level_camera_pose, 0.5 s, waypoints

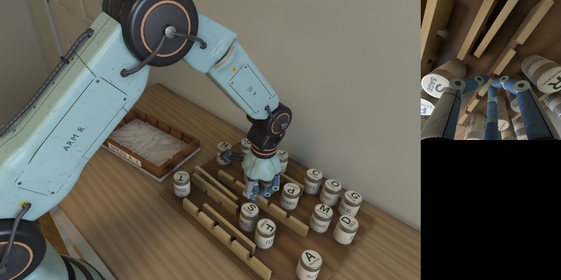R 131 630 569, 0 100 0, 67 0 74, 4, tips 0 -13 146, 5 7 143, -6 7 143. Base. Camera 678, 1 62 79, 100 -1 0
R533657392500600500567500574004t500500500i500500500m500500500 B500500500

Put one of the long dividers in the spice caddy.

R529641396500600499567500574020t500526483i477483479m523483479
